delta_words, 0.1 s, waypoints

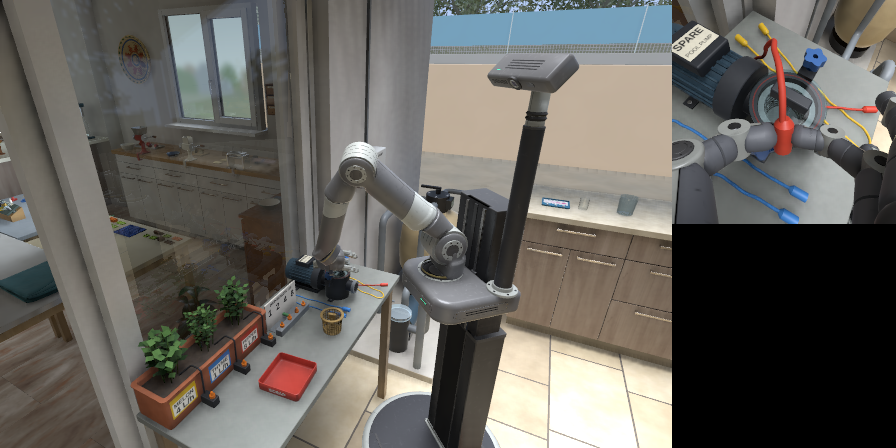R -19 829 1416, 8 65 75, 99 -10 -1, 9, tips 0 -18 157, 30 95 176, 0 15 159, -30 94 176. Base. Camera 1018, 0 41 91, 100 1 0

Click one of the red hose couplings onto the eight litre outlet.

R left 24 down 3 near 17 tipaway 2 ccw 1 tipleft 1 close 9t500519488i500498501m500468478r500498501 B500500500
